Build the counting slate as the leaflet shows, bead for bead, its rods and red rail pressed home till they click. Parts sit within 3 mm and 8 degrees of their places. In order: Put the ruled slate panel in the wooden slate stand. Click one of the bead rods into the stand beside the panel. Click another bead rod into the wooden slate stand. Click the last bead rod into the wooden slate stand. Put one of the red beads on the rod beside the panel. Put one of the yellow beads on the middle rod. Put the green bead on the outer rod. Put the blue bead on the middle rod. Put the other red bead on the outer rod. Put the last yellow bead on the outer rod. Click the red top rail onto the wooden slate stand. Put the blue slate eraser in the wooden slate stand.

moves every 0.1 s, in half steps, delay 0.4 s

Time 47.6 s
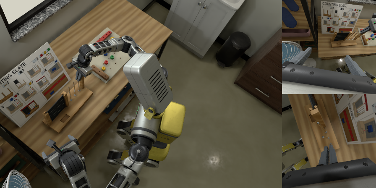C562 R468815422479595476423500564005e534788475 L460765314459577550577500563110e510776246

hold
R500464500
R503434505500502500520
R512440523500512502500
R523470546500524502500
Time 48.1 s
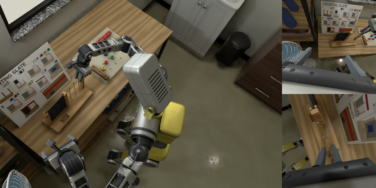C562 R468815422480595476423500564020e533788475 L460765314459577550577500563110e510776247

R531500566499532504500
R537522575501536504500
R540534580501538504500
R540532580499540504500
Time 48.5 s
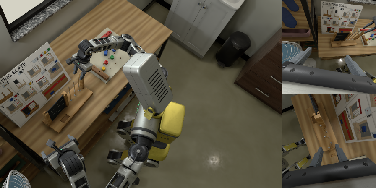C562 R469805424479595477426500567040e533784475 L460765314459577550577500563110e510776247

R540532580499540504500
R538532580499538504500
R538532580499538504500
R540532580501540504500
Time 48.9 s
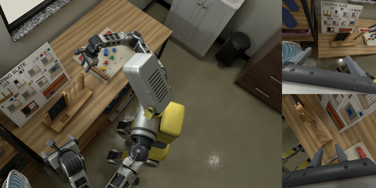C562 R476808439471594484445498584040e548785484 L460765314459577550577500563110e510776247

R540532580501540504500
R540532580499538504500
R542532582500538502500
R542532580500538502500
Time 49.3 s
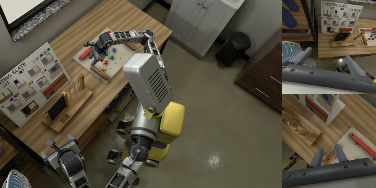C562 R485815456465593492471497596040e567785490 L460765314459577550577500563110e510776247

R542532580501540504500
R542532580501540504500
R542532580501538504500
R542532580499538504500
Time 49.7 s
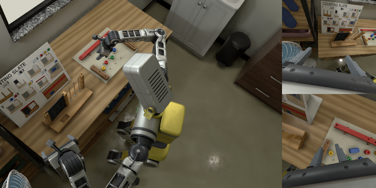C562 R494822473461592503500497600040e584781491 L460765314459577550577500563110e510776246

R542530580499540504500
R542532580501540504500e528486492
R542532580501538504500e524492493
R541532578499536504500
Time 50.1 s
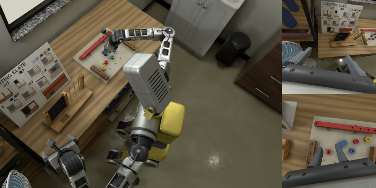C562 R502828490461591514529497596040e596775489 L460765314459577550577500563110e510776246

R527538565499528504500
R511544547502520502500
R501534527
R496518509
